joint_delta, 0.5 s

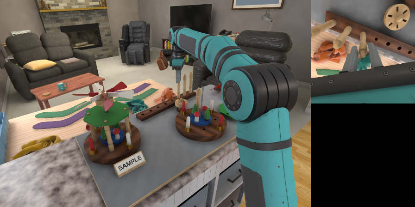R joints 33 21 68 0 91 -63, 739 -442 1003, 0 0 -100, -50 87 0, 25. Camera 177 256 1350, 64 -60 -48, -70 -71 -5

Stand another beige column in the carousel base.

R500501489500510500485
